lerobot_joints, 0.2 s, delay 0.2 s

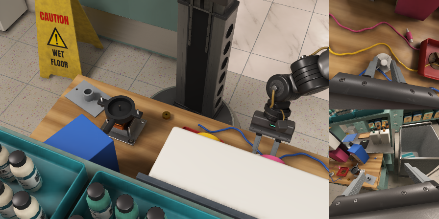R joints 20 106 12 138 -50 6 -52, 443 -373 428, 74 34 -58, 42 -91 -1, 110. L joints 82 80 -122 127 -28 -46 -57, 412 458 31, 53 10 -84, 17 -99 -1, 36. Torso joints 800. Camera 1029 536 972, -51 -33 -79, -54 84 -1
{"right_j1.pos": 19.9, "right_j2.pos": 105.7, "right_j3.pos": 11.9, "right_j4.pos": 138.4, "right_j5.pos": -50.1, "right_j6.pos": 6.0, "right_j7.pos": -51.6, "right_grip.pos": 100, "left_j1.pos": 81.8, "left_j2.pos": 80.1, "left_j3.pos": -121.6, "left_j4.pos": 127.5, "left_j5.pos": -28.1, "left_j6.pos": -46.5, "left_j7.pos": -57.1, "left_grip.pos": 32, "t1.pos": 799.8}

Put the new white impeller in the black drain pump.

{"right_j1.pos": 19.9, "right_j2.pos": 105.7, "right_j3.pos": 11.9, "right_j4.pos": 138.4, "right_j5.pos": -50.1, "right_j6.pos": 6.0, "right_j7.pos": -51.5, "right_grip.pos": 100, "left_j1.pos": 81.8, "left_j2.pos": 80.2, "left_j3.pos": -121.6, "left_j4.pos": 127.5, "left_j5.pos": -28.0, "left_j6.pos": -46.5, "left_j7.pos": -57.2, "left_grip.pos": 0, "t1.pos": 799.8}
